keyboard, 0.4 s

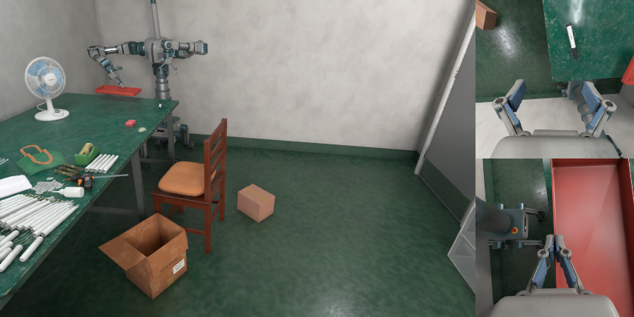R -944 685 2502, 58 81 -10, -19 1 -98, 3. L -508 527 2310, 0 100 0, -98 0 21, 96. Base. Camera 777, 2 47 88, 100 -4 0

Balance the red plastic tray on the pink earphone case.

R> d20 r58 s57 e11 x3
